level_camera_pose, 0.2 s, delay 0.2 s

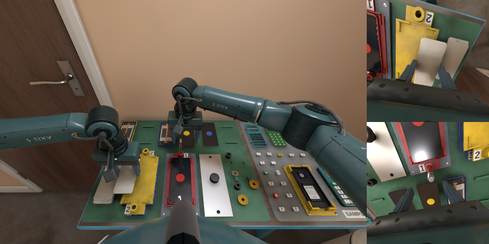R 6 451 387, 0 100 -1, -100 0 2, 73. L -173 446 252, 0 100 1, -100 0 0, 55. Base. Head 0 43. Camera 503, 0 68 73, 100 0 0
R501613347500600499400500502073 L457611313500600501400500500055 B500500500 E500500

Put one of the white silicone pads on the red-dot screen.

R503614363499600500400499502073 L482611312501600501400501500052
